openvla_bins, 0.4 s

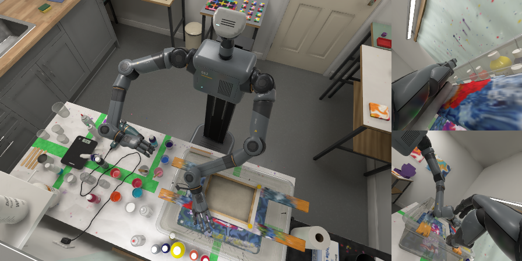R -249 101 1068, 57 59 57, 71 0 -70, 55, tips 17 11 124, 27 82 125, 6 83 125, -16 82 121. L 25 449 1091, 14 79 59, -31 -53 79, 28, tips 58 -103 74, 33 -143 97, 6 -153 101, -22 -144 97. Base. Camera 1365, 1 -46 -89

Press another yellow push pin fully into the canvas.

128 128 128 128 128 128 145 128 128 128 128 128 128 128 128 128 128 128 128 128 126 123 128 128 128 76 128 128 128 128 128 128 128 128 128 128 128 128 128 128 128
